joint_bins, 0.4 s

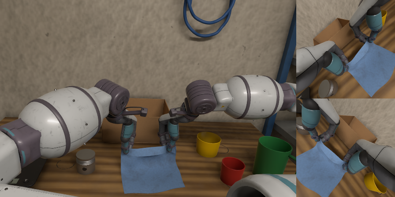R joints 131 11 -90 105 -114 78 -105, 645 244 970, -6 0 -100, 92 40 -6, 0, tips 22 49 152, 30 70 154, 6 69 153. L joints -23 95 64 122 85 -63 25, 625 397 973, -7 -1 -100, -96 26 7, 1, tips 22 -50 151, 30 -71 153, 6 -72 153. Torso joints 330. Camera -117 417 1447, 93 -11 -35, -9 -99 7

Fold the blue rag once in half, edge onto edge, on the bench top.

122 125 124 108 127 119 113 0 128 128 128 128 128 128 128 128 128 107 144 134 107 131 140 122 0 128 127 128 128 128 128 128 128 128 128
